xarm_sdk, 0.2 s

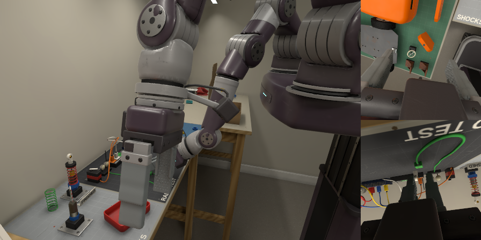R 469 84 900, 82 4 -57, -5 100 0, 19. L 319 445 1085, 0 28 -96, 0 -96 -28, 94. Base. Camera 223 664 1281, 24 -91 -33, -96 -27 4
right.set_servo_cartesian([469.2, 83.7, 899.9, 179.8, 55.3, -177.2])
right.set_gripper_position(173)
left.set_servo_cartesian([319.1, 444.6, 1085.3, -164.0, 0.1, 0.1])
left.set_gripper_position(850)
base.move(0.0, 0.0, 0.0)

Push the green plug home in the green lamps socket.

right.set_servo_cartesian([468.7, 83.2, 885.4, 179.6, 55.2, -177.2])
left.set_servo_cartesian([319.1, 444.7, 1085.3, -164.0, 0.1, 0.1])
base.move(0.1, 0.0, 0.0)
